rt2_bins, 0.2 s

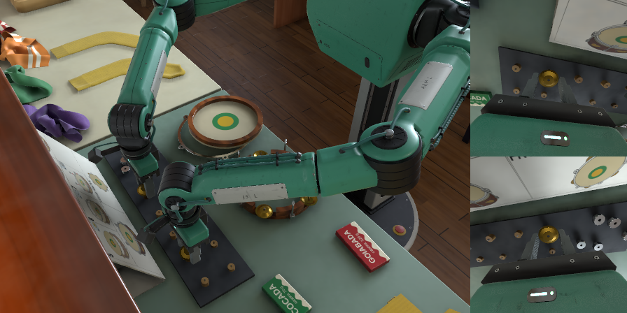R 733 -54 47, 0 1 -100, -2 -100 -1, 42. L 741 163 45, 0 -1 -100, -1 -100 1, 42. Base. Camera 968 675 877, -40 -58 -71, -82 58 -1

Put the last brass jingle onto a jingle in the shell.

0 108 132 148 128 128 123 171 107 130 147 129 128 134 175 128 128 128
